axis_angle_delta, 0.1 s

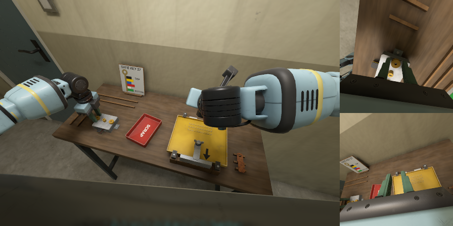R 461 -78 1101, 76 0 -65, -16 -97 -19, 26. L 521 405 898, 0 0 -100, 100 -6 0, 32. Base. Camera 116 6 1421, 66 5 -75, 7 -100 0

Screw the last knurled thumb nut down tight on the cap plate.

right position: 0.0 0.0 0.0
left position: 0.0 0.0 0.0; rotation: 0.00 0.00 1.00 27.3
